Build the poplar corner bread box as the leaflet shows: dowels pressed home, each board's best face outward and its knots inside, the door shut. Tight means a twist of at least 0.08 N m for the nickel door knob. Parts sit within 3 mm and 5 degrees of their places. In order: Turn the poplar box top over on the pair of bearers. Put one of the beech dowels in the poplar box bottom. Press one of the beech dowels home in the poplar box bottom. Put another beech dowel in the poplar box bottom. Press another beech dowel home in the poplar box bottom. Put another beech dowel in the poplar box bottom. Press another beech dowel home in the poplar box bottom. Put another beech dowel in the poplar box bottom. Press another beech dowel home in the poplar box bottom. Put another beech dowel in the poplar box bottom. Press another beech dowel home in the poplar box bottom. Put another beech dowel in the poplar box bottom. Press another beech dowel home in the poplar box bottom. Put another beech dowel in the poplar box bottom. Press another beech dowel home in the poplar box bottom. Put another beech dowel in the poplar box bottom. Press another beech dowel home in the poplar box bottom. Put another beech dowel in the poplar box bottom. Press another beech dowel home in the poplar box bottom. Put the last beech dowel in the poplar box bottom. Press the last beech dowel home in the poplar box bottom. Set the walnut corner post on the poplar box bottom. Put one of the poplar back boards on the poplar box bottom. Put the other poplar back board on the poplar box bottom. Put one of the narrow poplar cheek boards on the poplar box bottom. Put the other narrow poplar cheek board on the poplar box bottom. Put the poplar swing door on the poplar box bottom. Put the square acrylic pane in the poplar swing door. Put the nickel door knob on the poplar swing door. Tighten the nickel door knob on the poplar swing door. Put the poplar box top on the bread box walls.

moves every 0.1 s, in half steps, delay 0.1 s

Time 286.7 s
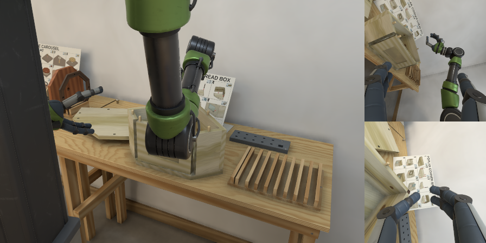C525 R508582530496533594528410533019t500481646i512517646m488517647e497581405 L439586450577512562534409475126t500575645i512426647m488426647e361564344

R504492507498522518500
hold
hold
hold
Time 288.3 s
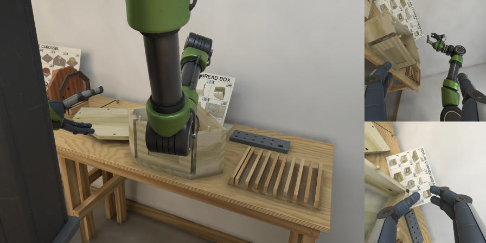C525 R508581532505534594541414529019t500481646i512517646m488517647e495580408 L439586451577512562534409475126t500575645i512426647m488426647e360564346

B515519500
B519525500
B522530500
B526535500
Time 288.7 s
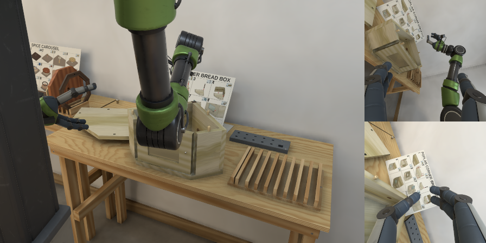C525 R499581542505534594541414529019t500481646i512517646m488517647e487580417 L430586460577512562534409475126t500575645i512426647m488426647e351564355

B530539500
B533543500
L498500501 B535547500
R496500501 B537550500
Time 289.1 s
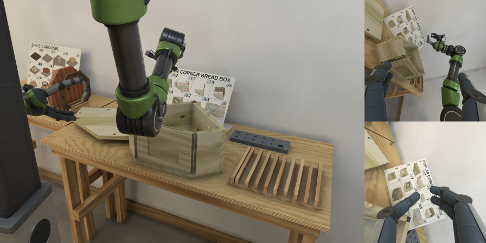C525 R486581556505534594541414529019t500481646i512517646m488517647e476580430 L416586474577512562534409475126t500575645i512426647m488426647e340564367

B539552500
B541555500
B543557500
B544558499
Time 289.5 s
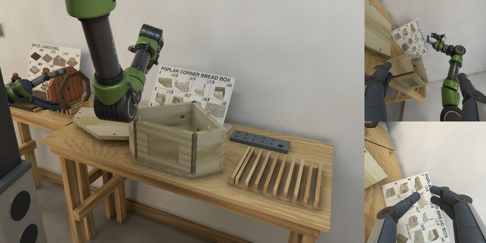C525 R466581577505534594541414529019t500481646i512517646m488517647e456580450 L397586495577512562534409475126t500575645i512426647m488426647e320564388

B544558499
B544558500
B543558500
B542557500
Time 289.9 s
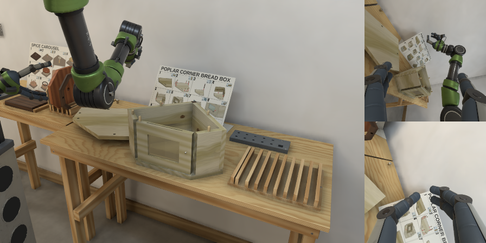C525 R444581601505534594541414529019t500481646i512517646m488517647e435580473 L375586519577512562534409475126t500575645i512426647m488426647e299564411

B541555500
B540552500
B538550500
B535547500
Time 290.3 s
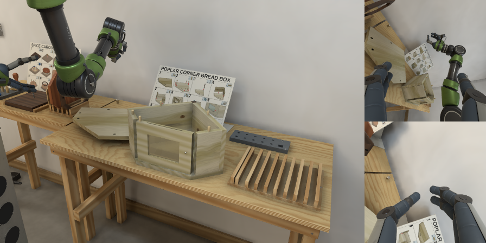C525 R424581622505534594541414529019t500481646i512517646m488517647e414580494 L355586540577512562534409475126t500575645i512426647m488426647e278564432

B532543500
B529539500
B526534500
B523530500
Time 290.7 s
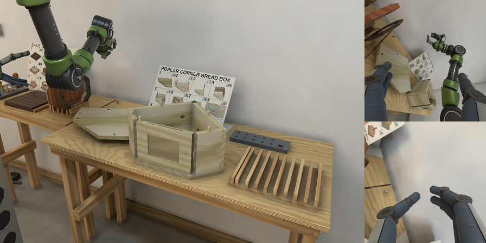C525 R408581639505535594541414529019t500481646i512517646m488517647e398580512 L339586557577512562534409475126t500575645i512426647m488426647e262564450

B519525500
B514519500
B510513500
B506508500
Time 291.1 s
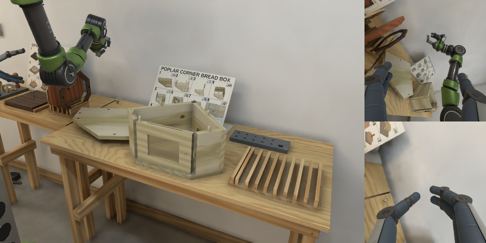C525 R400581648505535594541414530019t500481646i512517646m488517647e389580522 L330586566577512562534409475126t500575645i512426647m488426647e252564460

hold
hold
hold
R501502497 L501502497
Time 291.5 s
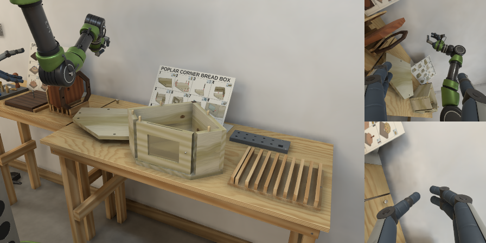C525 R399581648505534594541414529019t500481646i512517646m488517647e387580524 L330586566577512562534409475126t500575645i512426647m488426647e250564462

R498510501e501510502 L500512500e501512502
R498522501e501524502 L498522501e500524500
R498536501e500538500 L498536501e500538500
R499546498e500548500 L499548498e500548500
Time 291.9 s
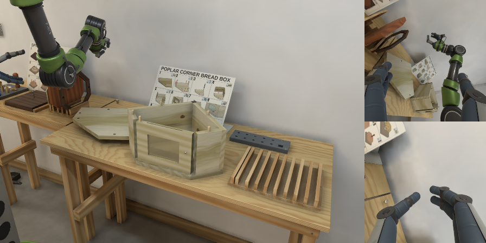C525 R399583648505535594541414529019t500481646i512517646m488517647e387581524 L330588567577512562534409475126t500575645i512426647m488426647e251565462

R501558497e499554498 L501560497e501556502
R501566496e499558496 L501568496e501560504
R501564496e499558496 L501564497e501560502
R499560498e499558498 L499560498e502558499
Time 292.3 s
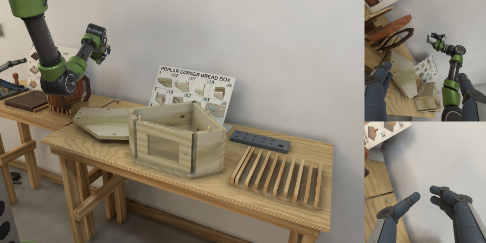C525 R399592648505534594541414529019t500481646i512517646m488517647e387589523 L330598567577512562534409475126t500575645i512426647m488426647e251573462

R499556498e500558500 L499556498e502558499
R499556498e500558500 L499556498e502558499
R499558498e500558500 L499558498e500558500
R499556498e500558500 L499556498e500558500
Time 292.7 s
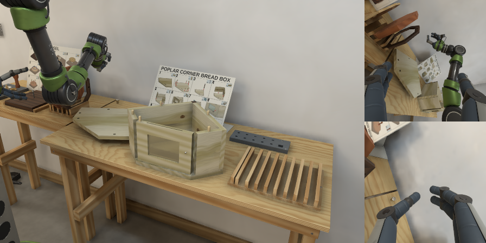C525 R399602649505534594541414529019t500481646i512517646m488517647e387598523 L330607567577512562534409475126t500575645i512426647m488426647e251582462

R499556498e500558500 L499556498e500558500
R499554498e500558500 L499554498e499558498
R499554498e500558500 L499556498e500558500
R499556498e500558500 L499558498e500558500
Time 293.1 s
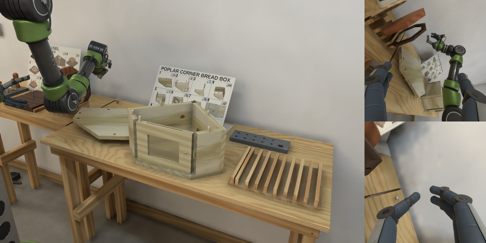C525 R399611649505534594541414529019t500481646i512517646m488517647e387608523 L330616567577512562534409475126t500575645i512426647m488426647e251592462

R499556498e500558500 L499558498e500558500
R499556498e500558500 L499556498e500558500
R499556498e500558500 L499556498e500558500
R499556498e500558500 L501556497e500558500
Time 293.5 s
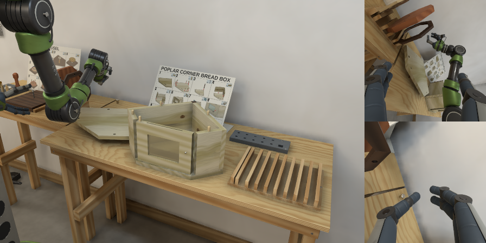C525 R399620649505534594541414529019t500481646i512517646m488517647e387617523 L330625567577512562534409475126t500575645i512426647m488426647e251601462

R499556498e500558500 L501556496e500558500
R499556498e500558500 L499558498e500558500
R501556497e500558500 L499556498e500558500
R501552497e500558500 L499554498e499556498
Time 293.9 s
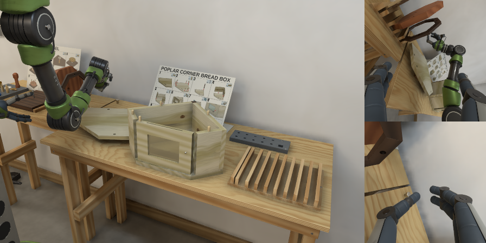C525 R399629649505534594541414529019t500481646i512517646m488517647e387626523 L330634567577512562534409475126t500575645i512426647m488426647e251610462

R501546497e501556504 L499546498e499554496
R499534498e501548504 L499536498e499546496
R499522498e501532504 L499522498e499530496
hold
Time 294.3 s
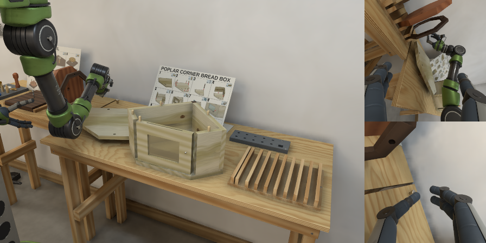C525 R399636649505534594541414529019t500481646i512517646m488517647e387634524 L330642567577512562534409475126t500575645i512426647m488426647e251618462

hold
hold
R499500498500502500500m500501500
R501502502498508507500t500493500i500508500m500508500
R503506508494520515500
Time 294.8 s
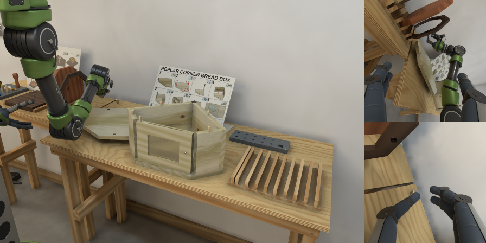C525 R399637649505534594541414529019t500481646i512517646m488517647e387636524 L330642567577512562534409475126t500575645i512426647m488426647e251620462

R506512519489538529500i500506500
R512516530483556544500
R515520537478570554500
R515522539476580559500
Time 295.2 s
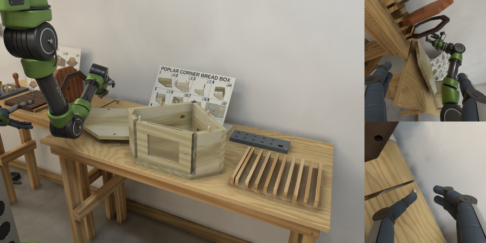C525 R401639651516540590556421525033t500475646i512525646m488525647e387635527 L330642567577512562534409475126t500575645i512426647m488426647e251620462

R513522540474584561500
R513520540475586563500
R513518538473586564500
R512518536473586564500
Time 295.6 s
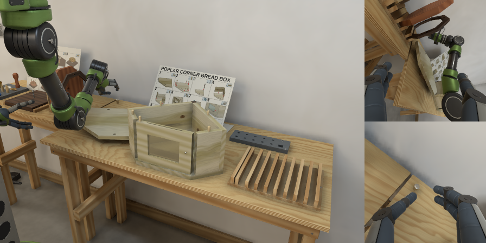C525 R404643657536560572585447502033t500474646i512525646m488525647e387631538 L330642567577512562534409475126t500575645i512426647m488426647e251620462

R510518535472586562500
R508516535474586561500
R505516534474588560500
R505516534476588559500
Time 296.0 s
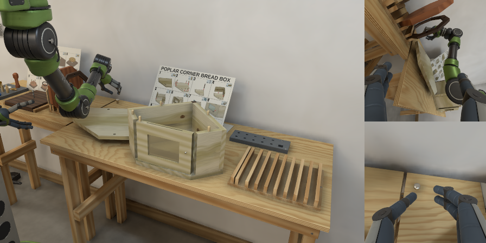C525 R406647664538584539589478461033t500474646i512525646m488525647e389621554 L330642567577512562534409475126t500575645i512426647m488426647e251620462

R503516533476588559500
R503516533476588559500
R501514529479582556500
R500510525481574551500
